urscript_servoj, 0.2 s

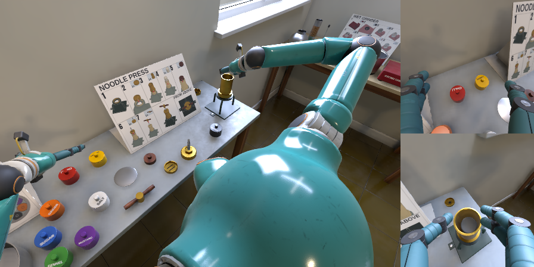R joints 37 112 -31 125 53 -58 172, 479 -491 224, 68 -35 -64, -46 -89 1, 47, tips 0 -34 146, 12 31 147, -12 31 147. L joints 39 64 -11 118 -118 63 -73, 552 246 198, 71 -38 -60, -47 -88 0, 126, tips 0 75 145, 12 -74 147, -12 -74 147. Torso joints 474. Base. Camera -2 208 691, 46 -51 -73, -71 -71 5
servoj([0.6423, 1.9477, -0.5336, 2.1780, 0.9328, -1.0160, 3.0057]) # right
rq_move(159) # right
set_thumb([0.000, -0.034, 0.146]) # right
set_index([0.012, 0.031, 0.147]) # right
set_middle([-0.012, 0.031, 0.147]) # right
servoj([0.6753, 1.1090, -0.1997, 2.0553, -2.0610, 1.1050, -1.2744]) # left
rq_move(0) # left
set_thumb([0.000, 0.075, 0.145]) # left
set_index([0.012, -0.074, 0.147]) # left
set_middle([-0.012, -0.074, 0.147]) # left
set_torso([0.474])
set_base([0.000, 0.000, 0.0000])

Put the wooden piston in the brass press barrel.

rq_move(143) # right
set_thumb([0.000, -0.038, 0.146]) # right
set_index([0.012, 0.034, 0.147]) # right
set_middle([-0.012, 0.034, 0.147]) # right
